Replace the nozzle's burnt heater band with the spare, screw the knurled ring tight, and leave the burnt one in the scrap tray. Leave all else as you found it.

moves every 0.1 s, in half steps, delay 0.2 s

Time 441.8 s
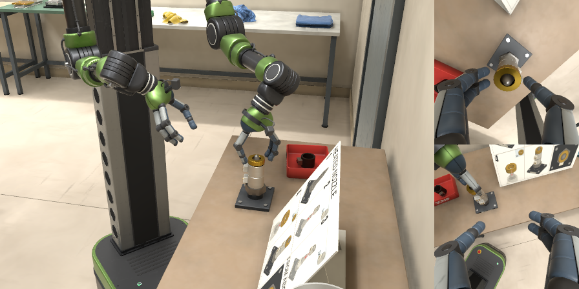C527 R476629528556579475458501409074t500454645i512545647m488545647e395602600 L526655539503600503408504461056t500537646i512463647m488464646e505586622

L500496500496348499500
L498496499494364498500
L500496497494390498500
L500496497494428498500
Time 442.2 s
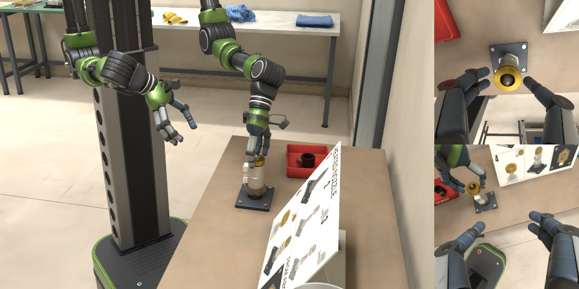C527 R476629528556579475458501409074t500454645i512545647m488545647e395602600 L526655539500600505469505405056t500537646i512463647m488464646e498593633

L498498499
L498498499498484499500
L499498502
hold
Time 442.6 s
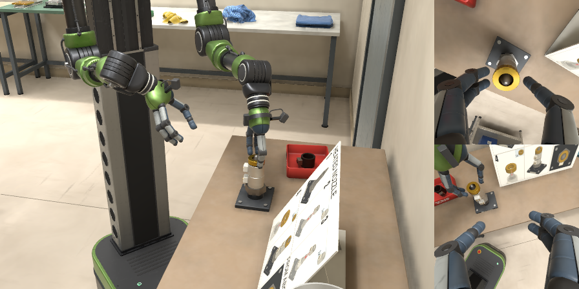C527 R476629528556579475458501409074t500454645i512545647m488545647e395602600 L526655538499600502517502401056t500537646i512463647m488464646e495595636

hold
L499500504500504500500t500496500i500504500m500504500
L499502504500508500500t500488500i500512500m500512500
L499502504500518500500i500512500
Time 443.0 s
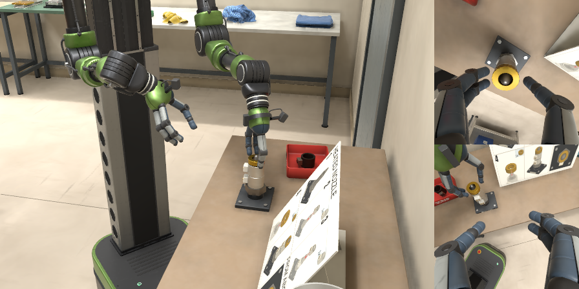C527 R476629528556579475458501409074t500454645i512545647m488545647e395602600 L526655538499600502519503402056t500537646i512463647m488464646e494595636

L497502503500530500500t500491498i500507499m500506499
L499500502500556500500t500482494i500513496m500513496
L499500502500584500500t500471487i500522492m500522492
L497500503500614500500t500469486i500524492m500524492
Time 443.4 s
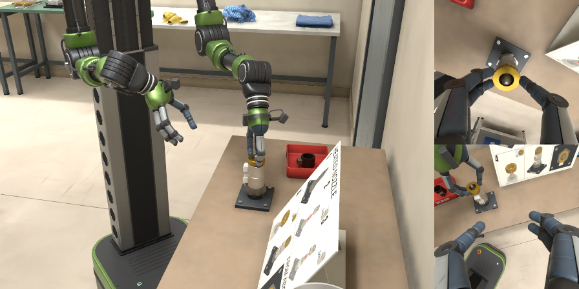C527 R476629528556579475458501409074t500454645i512545647m488545647e395602600 L526655539499600503509503400040t500529645i512472647m488472646e495595636

L499498504500638500500t500469486i500525491m500525492
L499498504499652502500
L499498504497660503500
L499498504497662503500
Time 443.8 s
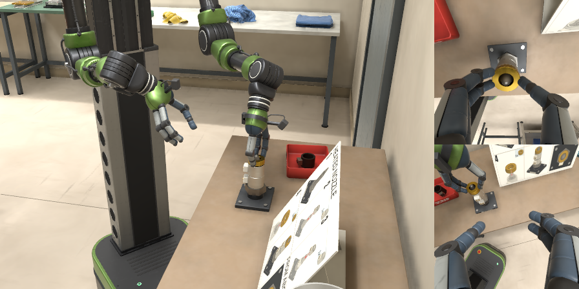C527 R476629528556579475458501409074t500454645i512545647m488545647e395602600 L526655539502600504451504413037t500527644i512473646m488473646e498593633

L499498504499662504500
L499498504500662503500
L499498504500662503500
L501496506502662501500
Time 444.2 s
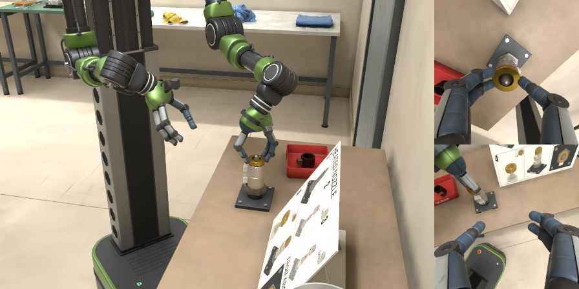C527 R476629528556579475458501409074t500454645i512545647m488545647e395602600 L526655539504600500402504482037t500527644i512473646m488473646e505586621

L502496504502662501500
L502496504503662500500
L502496504503662500500
L501496506503662500500
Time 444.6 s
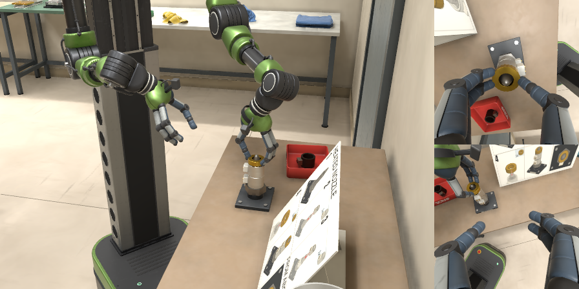C527 R476629528556579475458501409074t500454645i512545647m488545647e395602600 L526656539502600496430504572037t500527644i512473646m488474646e508571605

L500496503503662500500
L500496503503662497500
L500496503501662496500
L500496503501662496500
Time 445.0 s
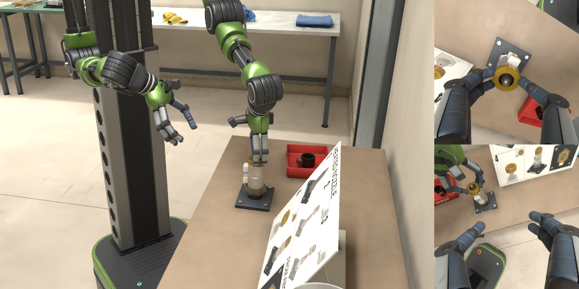C527 R477629528556579475458501409074t500454645i512545647m488545647e395602600 L526656539498600496499504600037t500527644i512473646m488474646e504569602

L500496503500662497500
L500496503500662497500
L500496503498660496500
L500496503499642494500
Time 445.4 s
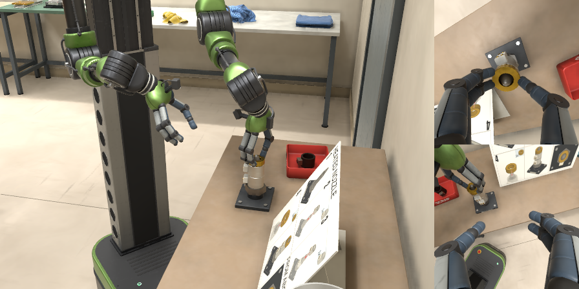C527 R477629528556579475458501409074t500454645i512545647m488545647e395602600 L526656539496600498576505565037t500527644i512473646m488474646e497579610

L500496503498616496500
L500496503498576496500
hold
hold
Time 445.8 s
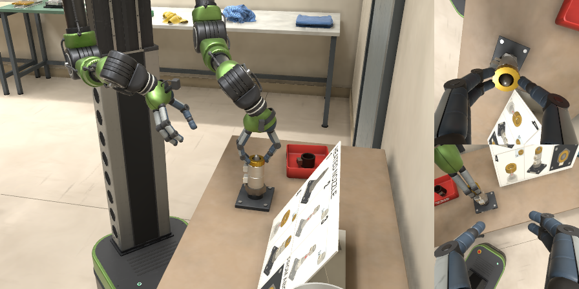C527 R476629528556579475458501409074t500454645i512545647m488545647e395602600 L526656539496600501600504492037t500527644i512473646m488474646e492590624

hold
hold
hold
L501496506498502499500t500484496i500513497m500513497
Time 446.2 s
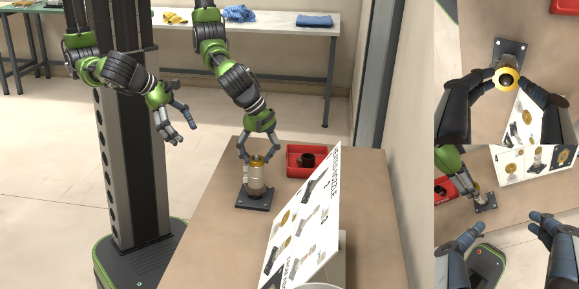C527 R476629528556579475458501409074t500454645i512545647m488545647e395602600 L526656539496600501599504485037t500527644i512473646m488473646e492591625

Lt500501500i500501500m500501500
L501496506498486499500t500501500i500499500m500499500
L501498506500460500500t500502500i500497500m500498500
L502498504500420500500t500502500i500496500m500497500
L500498503500384500500t500506500i500493500m500493500
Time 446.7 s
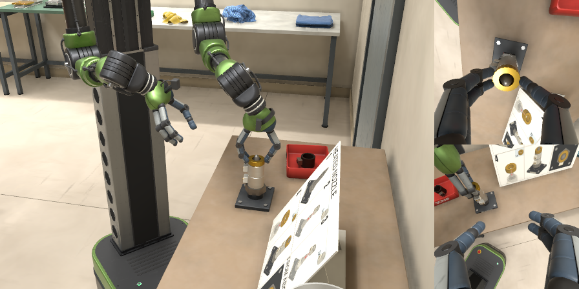C527 R476629528556579475458501409074t500454645i512545647m488545647e395602600 L526655539497600500599503488041t500530645i512471646m488471646e492591626

L500498500501360498500t500508500m500493500
L499496502501348498500
L500496503503346500500t500503501
L501496506503344500500
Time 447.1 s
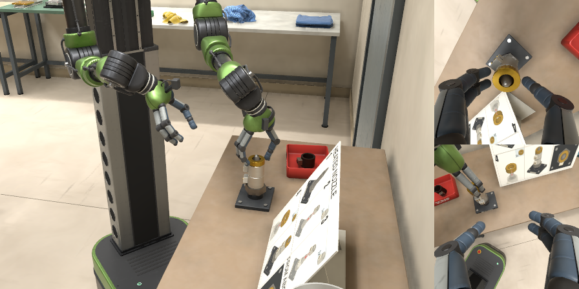C527 R476629528556579475458501409074t500454645i512545647m488545647e395602600 L526656539496600498589505546054t500536645i512465646m488465646e494586617

L501496506503344500500
L501494508504344501500
L499494507504344501500
L499494507503344503500
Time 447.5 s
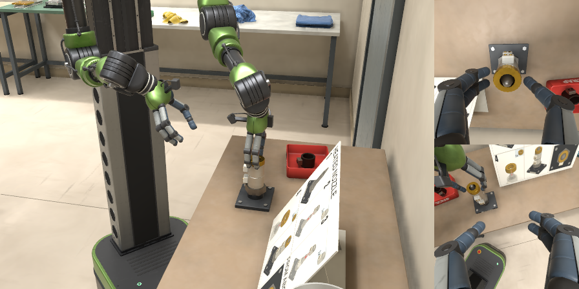C527 R476629528556579475458501409074t500454645i512545647m488545647e395602600 L526656539500600496514504599057t500538646i512464646m488464646e501571603

L498496506502344501500
L499496504500344503500
L499498504499344502500
L497496503499344502500
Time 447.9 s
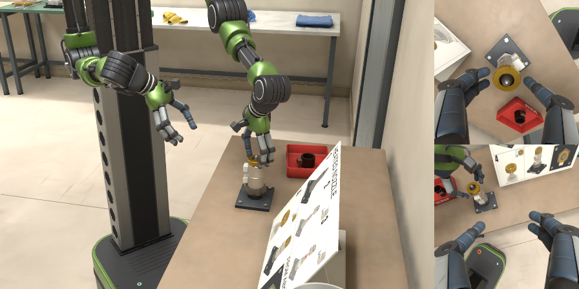C527 R476629528556579475458501409074t500454645i512545647m488545647e395602600 L526656539502600498444503583057t500538646i512464646m488464646e506568601

L497498503499342502500
L497498503497342503500
L497498503497342503500
L499498502497342503500
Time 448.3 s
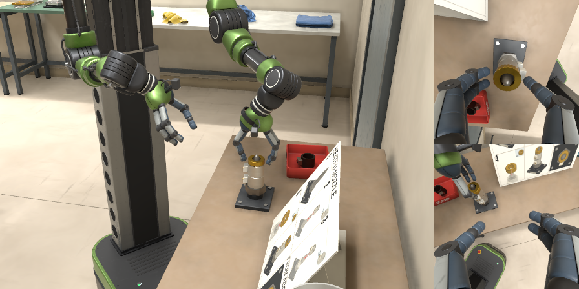C527 R476629528556579475458501409074t500454645i512545647m488545647e395602600 L526656539504600500401504513057t500538646i512464646m488464646e507578612

L497496500497342500500
L497498500497344500500
L497498500496344499500
L500496500496348499500
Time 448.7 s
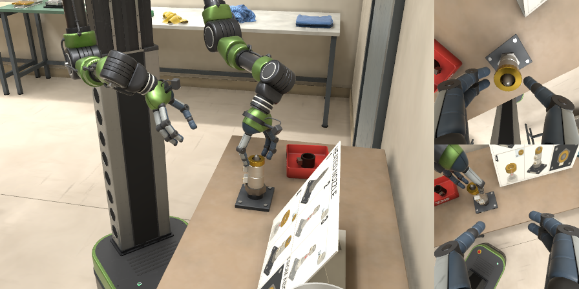C527 R476629528556579475458501409074t500454645i512545647m488545647e395602600 L526656539502600504433504426057t500538646i512464646m488464646e501591629

L500496497496364499500
L500496497494390498500
L500496497495428496500
L500498500497462497500
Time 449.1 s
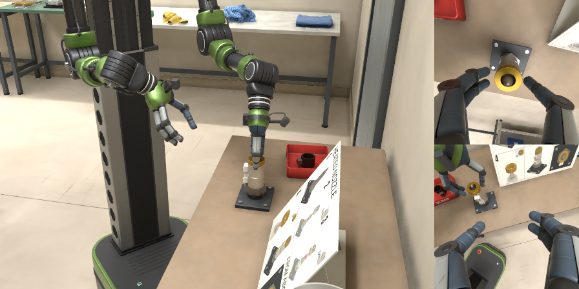C527 R476629528556579475458501409074t500454645i512545647m488545647e395602600 L526655539499600504502504400057t500538646i512464646m488464646e496595635

L500498500498484499500
hold
L499498502
hold
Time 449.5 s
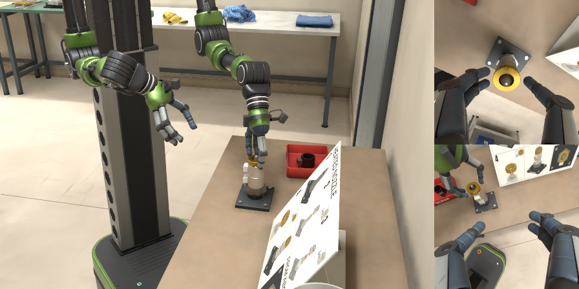C527 R476629528556579475458501409074t500454645i512545647m488545647e395602600 L526655539499600502519503402057t500538646i512464646m488464646e494596636

Lt500496500i500504500m500504500
L499498502500504500500t500488500i500512500m500512500
L499500502500508500500t500488500
L499500502500516500500t500492498i500506499m500506499
L497500503500528500500t500483494i500512497m500511497
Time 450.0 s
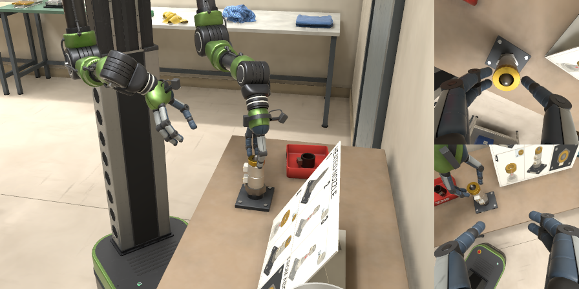C527 R476629528556579475458501409074t500454645i512545647m488545647e395602600 L526655539499600502518502402044t500531646i512471646m488470646e494596636

L499500504500554500500t500471488i500521493m500520493
L499498504500582500500t500469487i500523492m500522493
L498498506500610500500t500468486i500525491m500524492
L498498506500632500500
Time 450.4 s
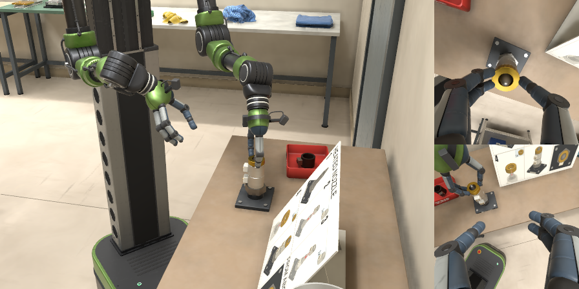C527 R476629528556579475458501409074t500454645i512545647m488545647e395602600 L526656538500600503500503400037t500528645i512474646m488474646e495595636

L498498506499646502500
L499498504499654502500t500469487
L499498504497656503500
L502498504497656503500
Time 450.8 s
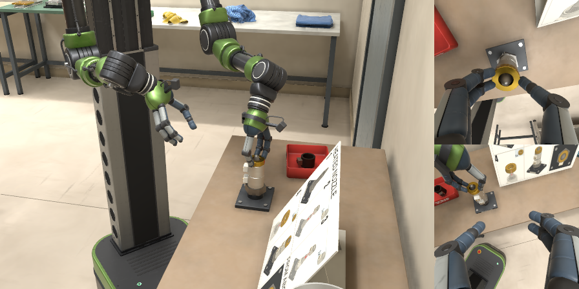C527 R476629528556579475458501409074t500454645i512545647m488545647e395602600 L526656539503600503429504430036t500528644i512474646m488475645e501591628

L502496504500654503500
L502496504500654503500
L500496503502654501500
L500496503502654501500
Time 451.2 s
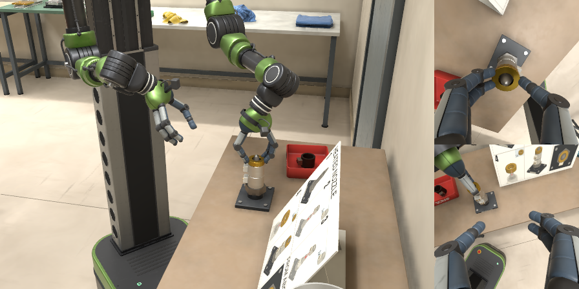C527 R476629528556579475458501409074t500454645i512545647m488545647e395602600 L526656539504600500400504495036t500528644i512474646m488475645e506584619

L500496503502656501500
L500496503502656501500
L500496503503656500500
L500496503503656500500
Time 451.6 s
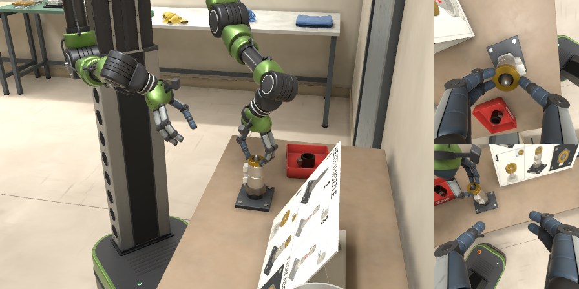C527 R476629528556579475458501409074t500454645i512545647m488545647e395602600 L526656539502600497429504570036t500528644i512474646m488475645e508573606

L500496503501656498500
L500496503501656498500
L499496502501654498500
L499496502500652497500
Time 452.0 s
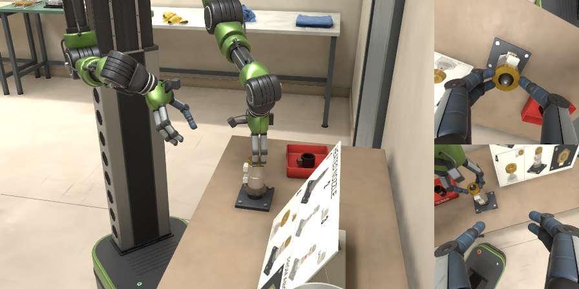C527 R477629528556579475458501409074t500454645i512545647m488545647e395602600 L526656539499600496505504600036t500528644i512474646m488475645e504569601

L499496502500646497500
L499496502500636497500
L497496503501620496500
L497496503500606497500
